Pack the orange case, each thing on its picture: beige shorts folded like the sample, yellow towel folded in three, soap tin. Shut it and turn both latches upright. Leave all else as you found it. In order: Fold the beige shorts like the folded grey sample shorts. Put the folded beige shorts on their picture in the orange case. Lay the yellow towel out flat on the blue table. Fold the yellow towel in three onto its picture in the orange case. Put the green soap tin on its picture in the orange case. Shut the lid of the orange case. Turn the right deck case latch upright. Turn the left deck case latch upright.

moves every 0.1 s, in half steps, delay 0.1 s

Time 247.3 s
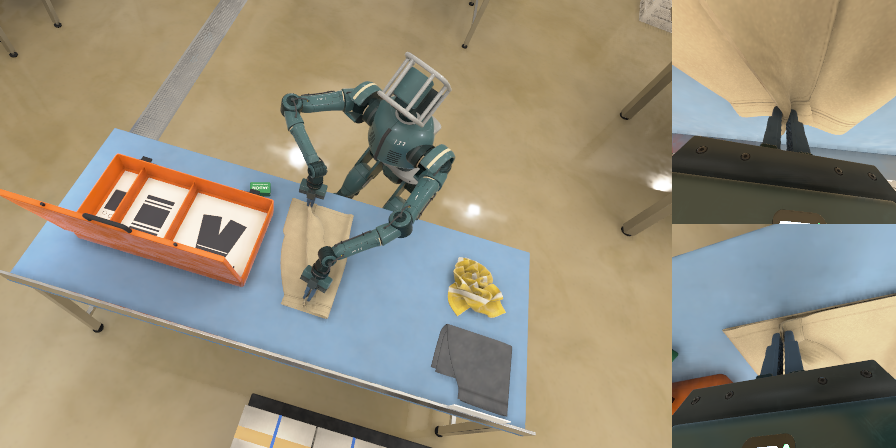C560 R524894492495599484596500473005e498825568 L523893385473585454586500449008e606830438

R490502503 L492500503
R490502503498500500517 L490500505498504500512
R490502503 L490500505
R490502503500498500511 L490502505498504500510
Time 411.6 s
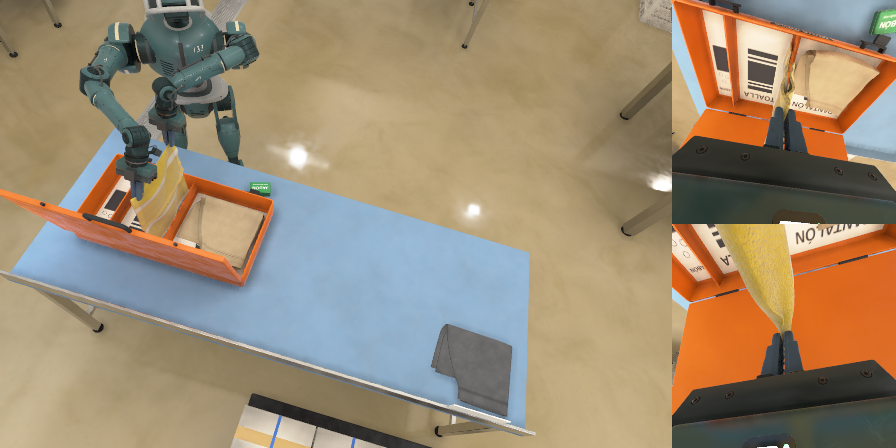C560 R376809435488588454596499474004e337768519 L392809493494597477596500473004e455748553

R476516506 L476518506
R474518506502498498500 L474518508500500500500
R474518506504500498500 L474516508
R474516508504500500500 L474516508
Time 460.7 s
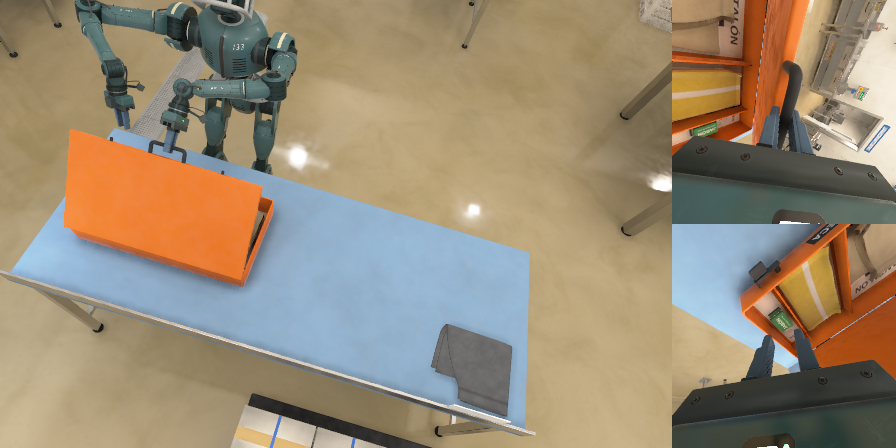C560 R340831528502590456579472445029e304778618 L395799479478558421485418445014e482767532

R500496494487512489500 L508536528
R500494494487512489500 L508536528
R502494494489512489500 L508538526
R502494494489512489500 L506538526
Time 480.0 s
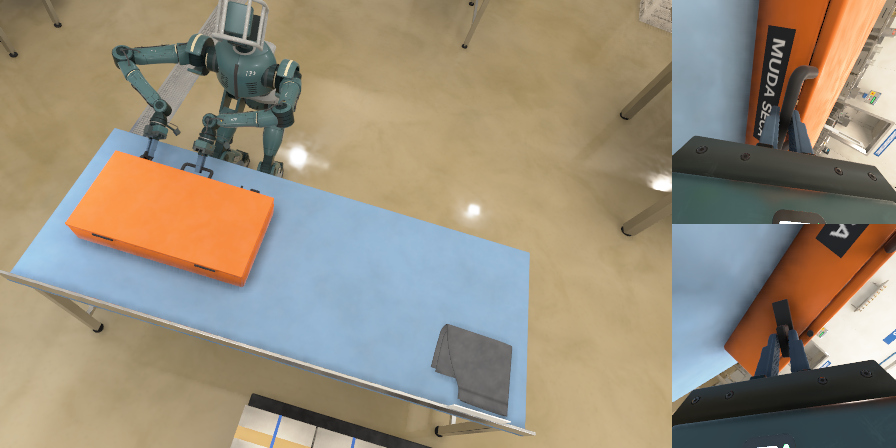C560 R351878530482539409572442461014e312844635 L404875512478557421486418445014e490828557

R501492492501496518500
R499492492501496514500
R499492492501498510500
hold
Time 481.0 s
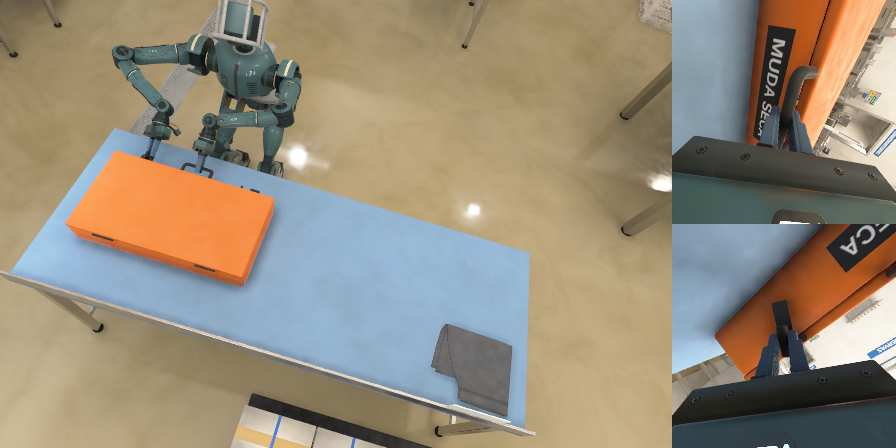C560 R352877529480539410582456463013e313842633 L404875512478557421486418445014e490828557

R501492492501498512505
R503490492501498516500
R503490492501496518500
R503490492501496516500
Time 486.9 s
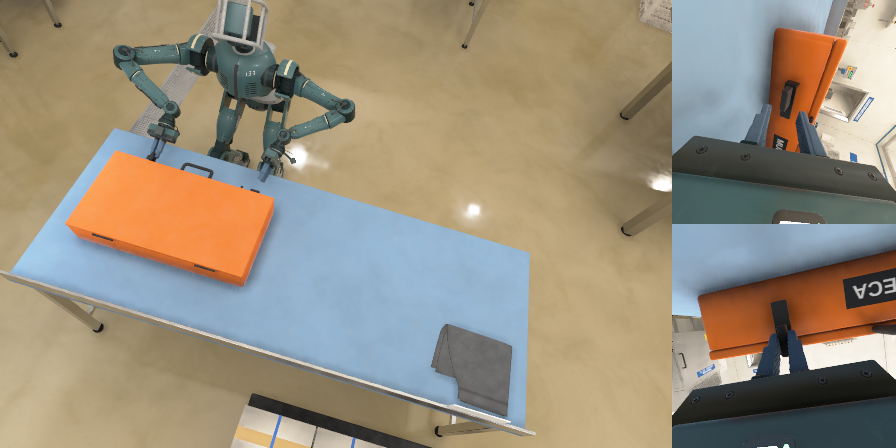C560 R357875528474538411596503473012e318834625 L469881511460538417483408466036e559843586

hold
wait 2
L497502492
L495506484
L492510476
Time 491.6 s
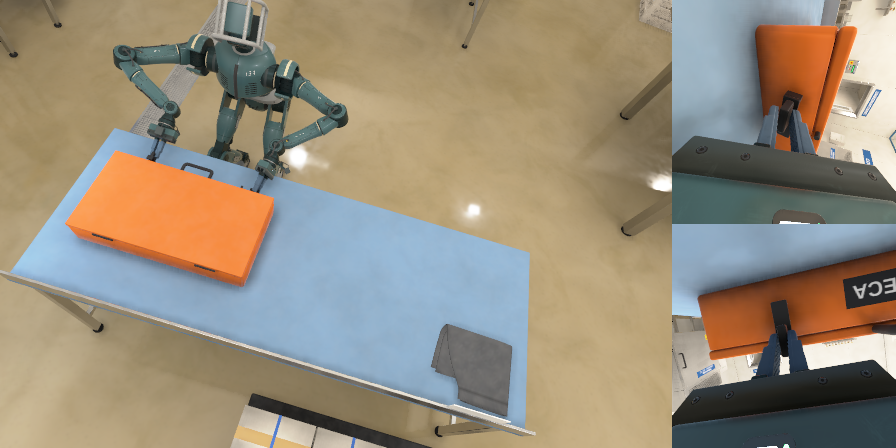C560 R357875528474538411596503473012e318834625 L464884498462537415471408473017e550840576

L498494498493508478500
L498496498493508478500
L498496498492506476500e496494496
L496496496492506476500
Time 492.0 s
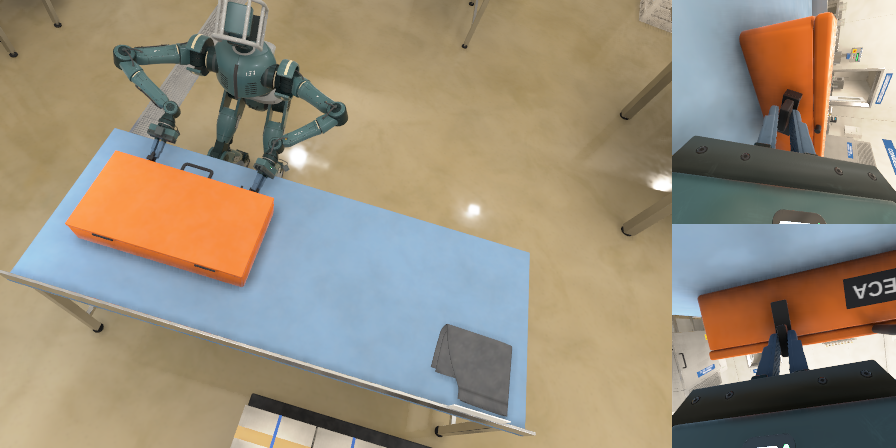C560 R357875528474538411596503473012e318834625 L463882499463537415456413481017e548838576

L496496496493508478500
L496496496493508478500
L496496496492508476500
L496496496492508476505e494500494
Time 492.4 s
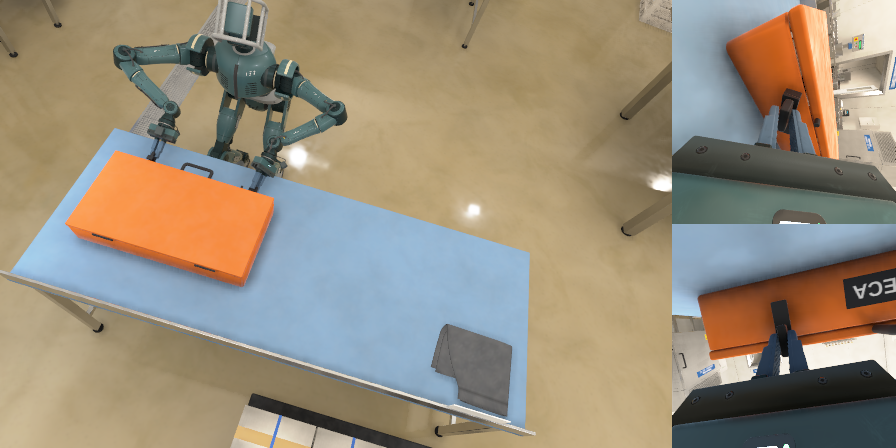C560 R357875528474538411596503473012e318834625 L463880499465537414441420489016e547836575

L494496496492508476500
L494498496492508476500
L494498496492508476500
L494500496492506476500
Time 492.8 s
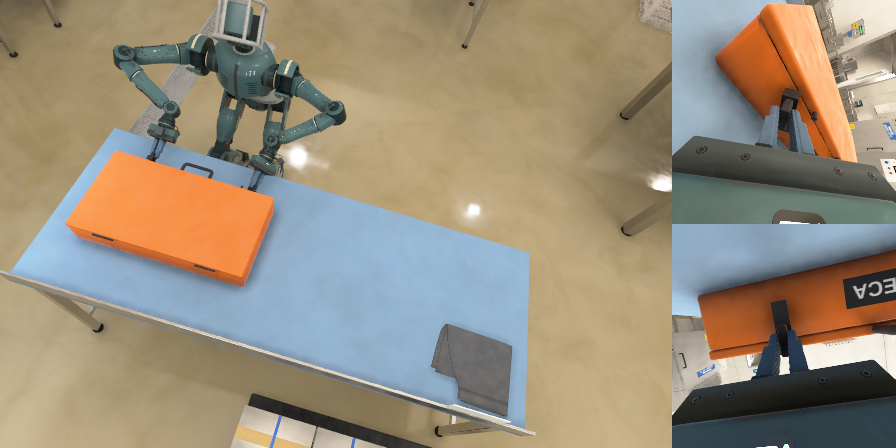C560 R357875528474538411596503473012e318834625 L461878499467537413428430498015e546835574

L494500496494506476500e489492493
L494500496494508476500e489500493
L494500496494508476505e489500493
L494502496494506476500
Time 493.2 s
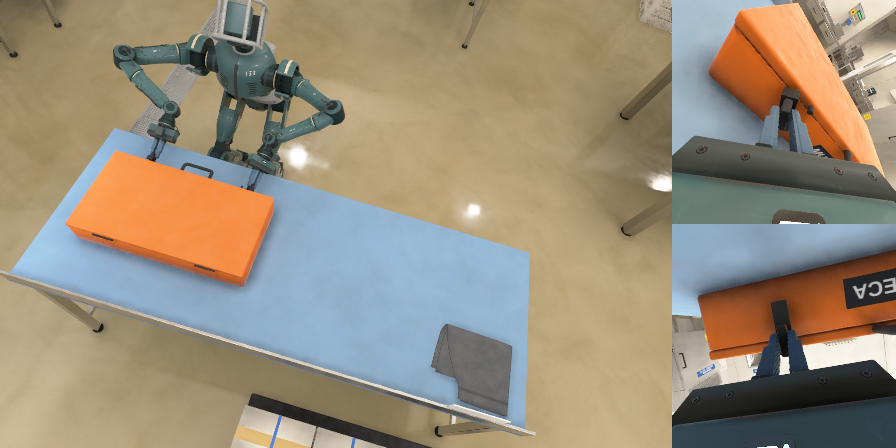C560 R357875528474538411596503473012e318834625 L460876500469536412418443506015e544833573

L494502496494506476500
L494502496494506476500e485492491
L494504496496506476500e487500491
L494504496496506476500
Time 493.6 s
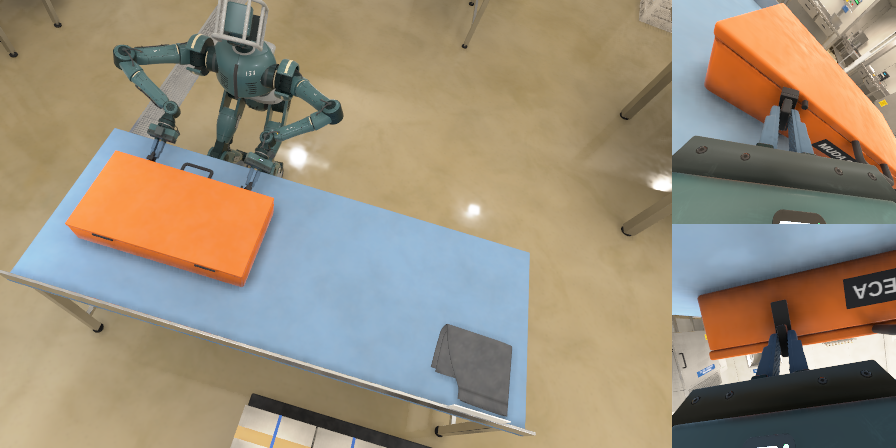C560 R357875528474538411596503473012e318834625 L458875500470536412410458513014e542832572

L494504496494506476505
L494504496494504474500
L494506496496504474500
L494506496496506476500
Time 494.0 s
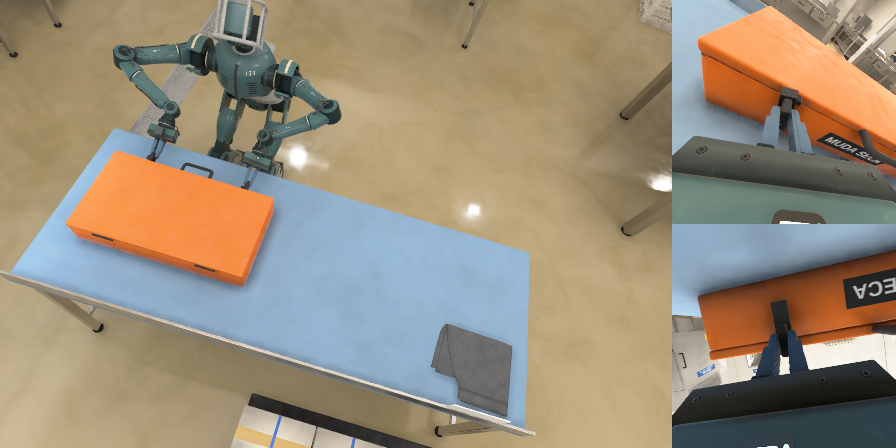C560 R357875528474538411596503473012e318834625 L456874501472536411405475520013e539830570

L494506496496506478500e487498493
L496506496494504476500e489508491
L496508496495504478505
L496508496497504480500
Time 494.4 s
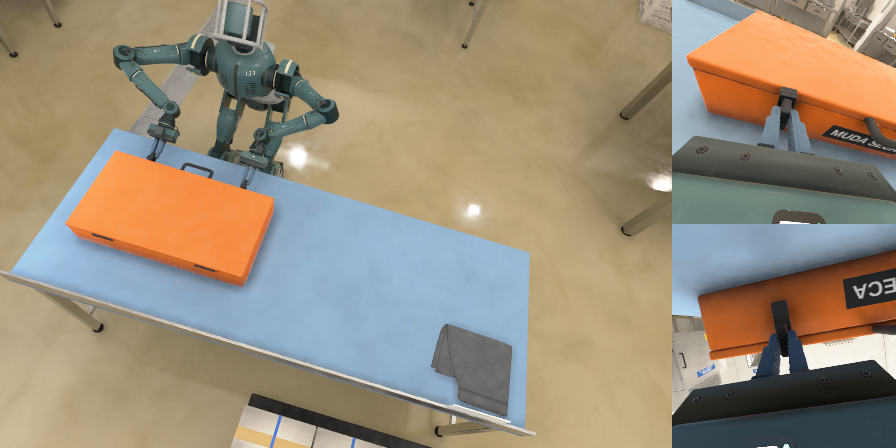C560 R357875528474538411596503473012e318834625 L454874501474536411403493525012e537829569

L496508496499504482500
L494508496499504484505
L494508496499504488505
hold
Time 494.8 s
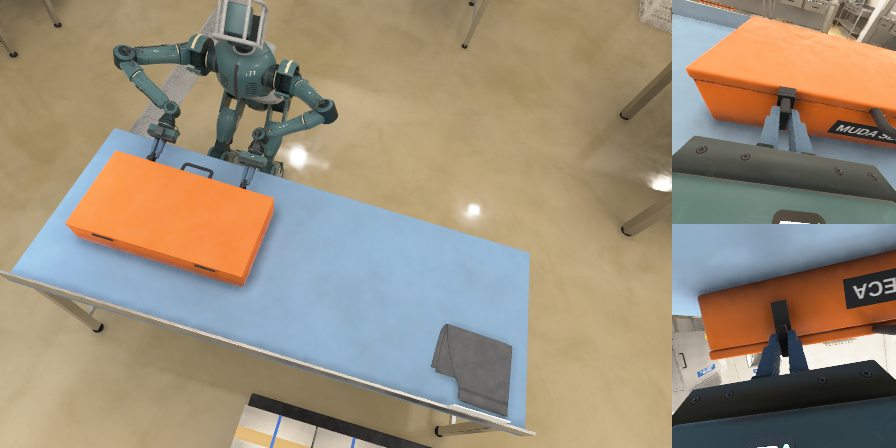C560 R357875528474538411596503473012e318834625 L453874501476536410404503528014e535828568

L496508496502502496505
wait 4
L494506496502502496500
L492506497501504492500
L490506497499504490500
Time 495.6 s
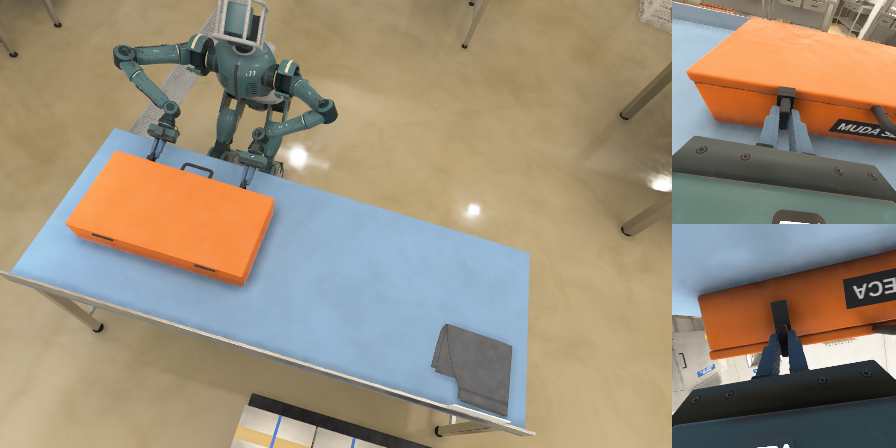C560 R357875528474538411596503473012e318834625 L453874501476536410404505528014e535828568

L490506499499504490505
L488506499499506488500
L486506499499506488505e493506492
L488506499499506490500
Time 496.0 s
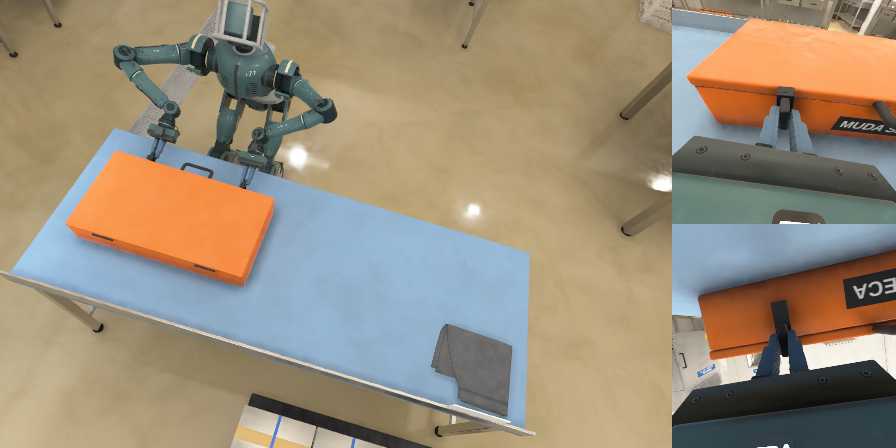C560 R357875528474538411596503473012e318834625 L453874501476536410405511530015e534827568

hold
hold
R510498495500496502528 L490506499502502498525
hold
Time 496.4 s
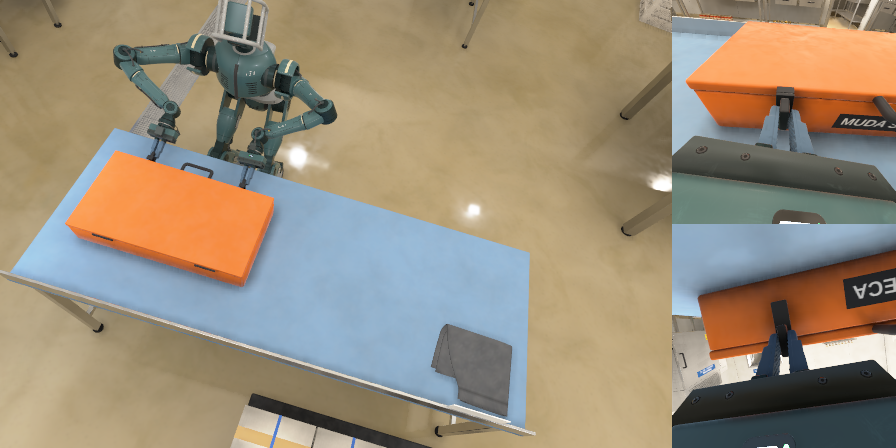C560 R357875528474538411596503473012e318834625 L453874501476536410406515531015e534828568

R506498496
L502500498
hold
hold
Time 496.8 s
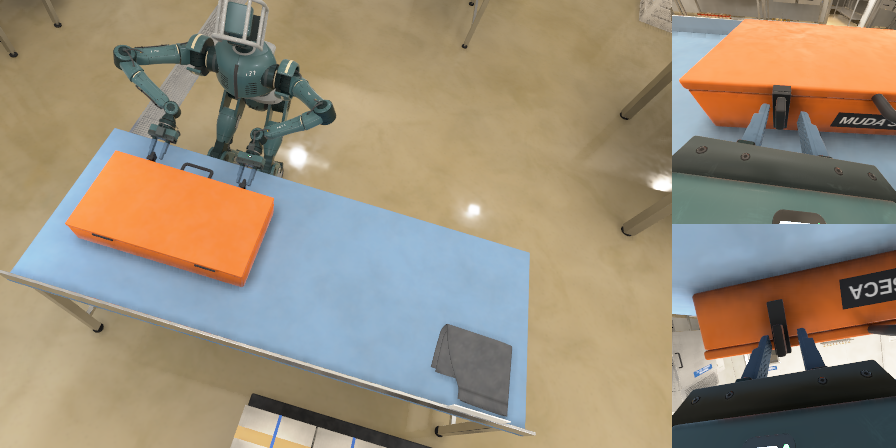C560 R358875527475538411597504475040e318834624 L451875501476537410406515532040e533828567

R500500502500500500505 L500498502500500500505
R503496512 L503494512
R506488524498502500510 L506490524500500500510
R508480536 L513482537
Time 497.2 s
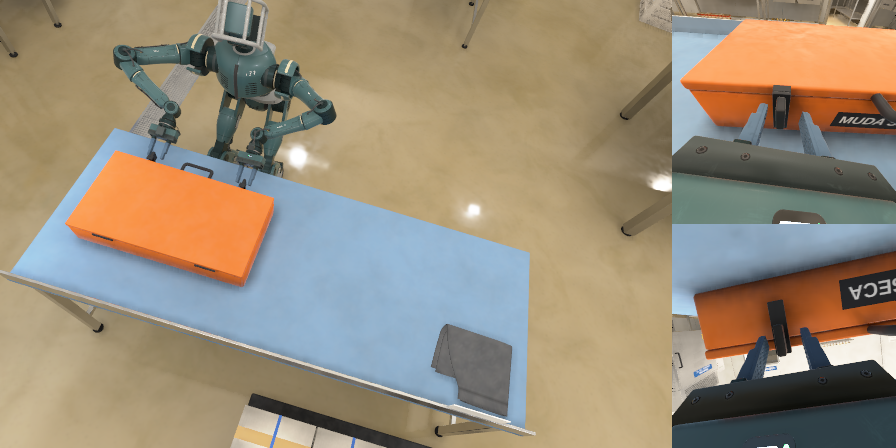C560 R358875528475538411597504475045e318834625 L452875502476537410407515532045e534827567

R507476544500500500513 L517474543500500500514
R499468544 L523464539
R491460539500500500516 L526458530500500500516
R486454535 L530454522
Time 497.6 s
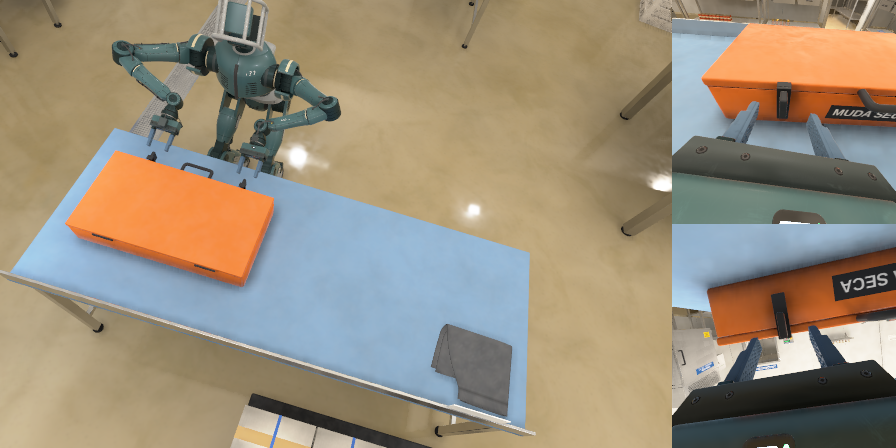C560 R359869537475537411597504474067e315832631 L455869510476537410407515532068e540826572

R484452533500500500516 L529452520500500500515
R482452533 L529452518
R480452533500500500516e491488549 L531452518500500500516
R480450531 L531452518
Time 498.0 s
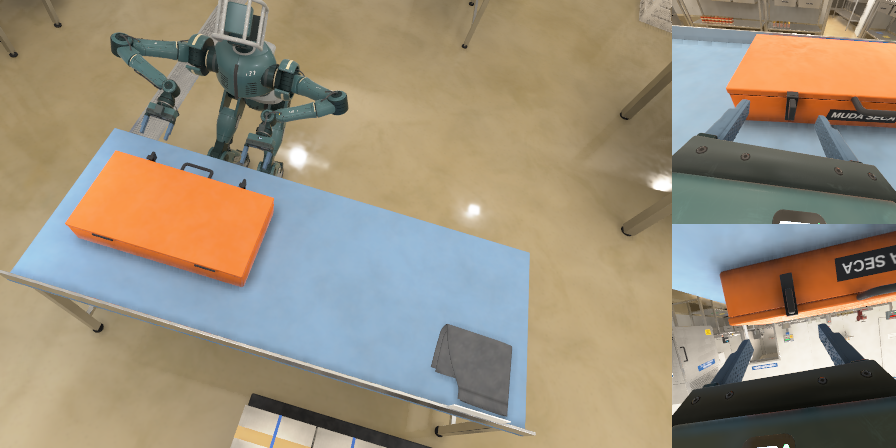C560 R356859545475537411597504475091e312831641 L462859515476537410407516532091e548824580

R482452531500500500510 L531452518500500500510
R486462525 L525462514
R489472519 L517474511
R495486508 L508486505
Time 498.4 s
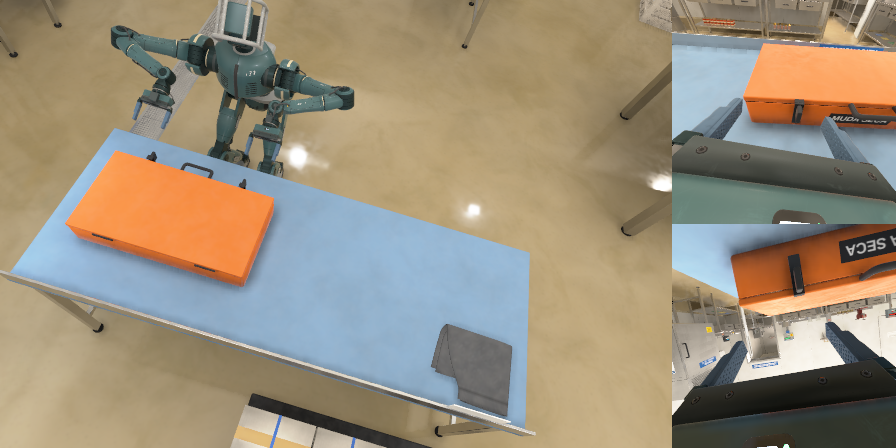C560 R352849551475537411597503475110e311830651 L468849519475537411407515532110e555825587

R496496502
hold
hold
hold
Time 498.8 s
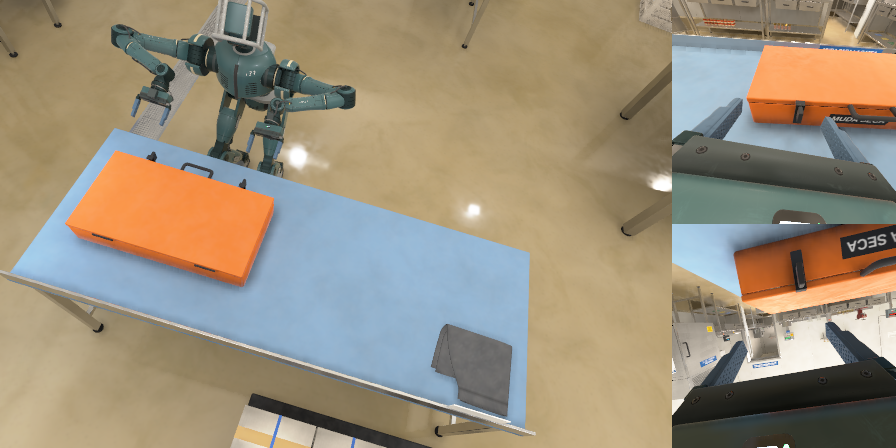C560 R352848552475537411597504475110e310830652 L469848520476537411407516532110e556825589

hold
hold
R500498500
hold
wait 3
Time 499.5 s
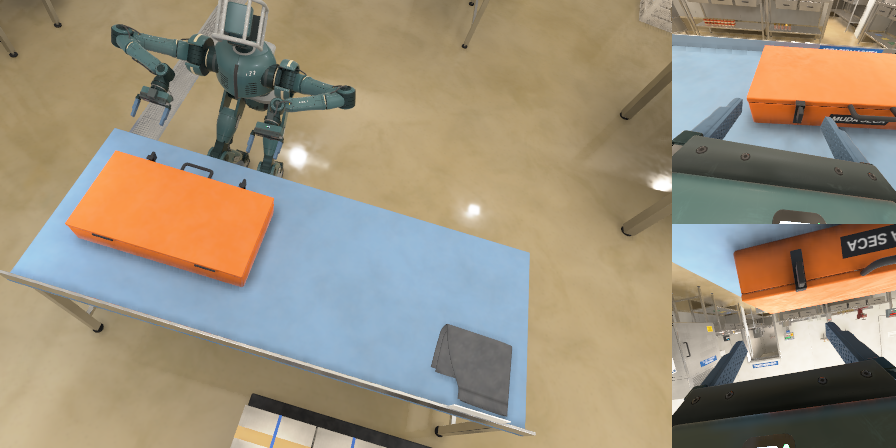C560 R352847552475537411597504475110e310830652 L469848520476537411407516532110e556825589

hold
hold
hold
hold
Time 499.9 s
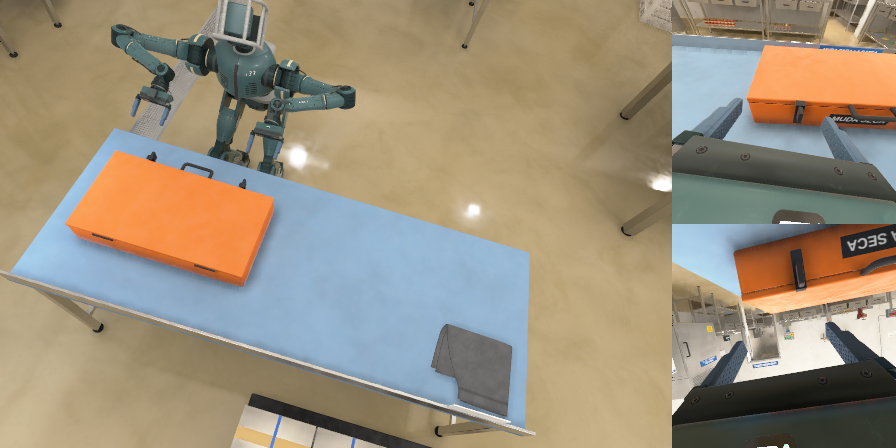C560 R352847552475537411597504475110e310830652 L469848520476537411407516532110e556825589

hold
hold
hold
hold
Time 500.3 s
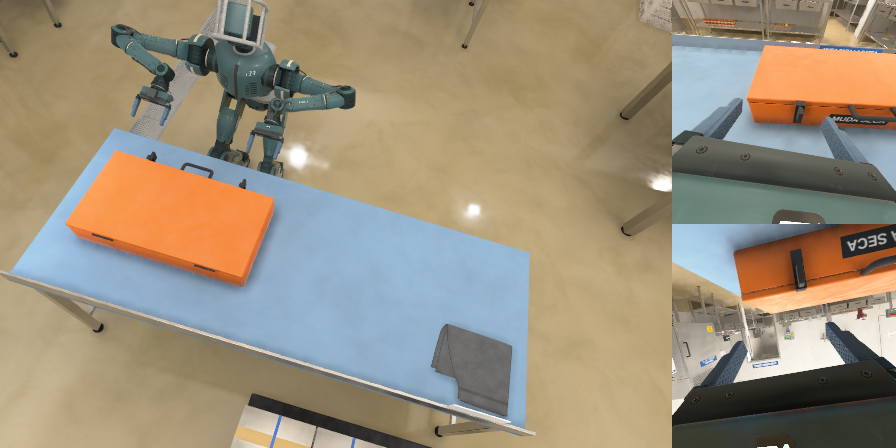C560 R352847552475537411597504475110e310830652 L469848520476537411407516532110e556825589

done
